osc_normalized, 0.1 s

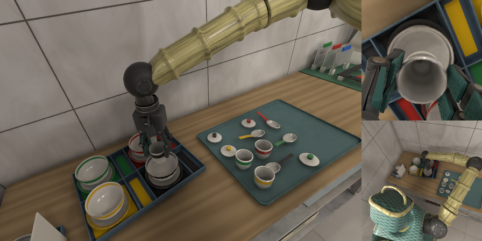R 711 -1 143, 0 2 -100, 72 70 1, 53. Base. Camera 299 162 559, 68 -43 -59, -60 -79 -11

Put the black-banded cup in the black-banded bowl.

[-0.006, 0.002, -0.044, 0.000, 0.000, 0.000, 0.21, 0.000, 0.000, 0.000]
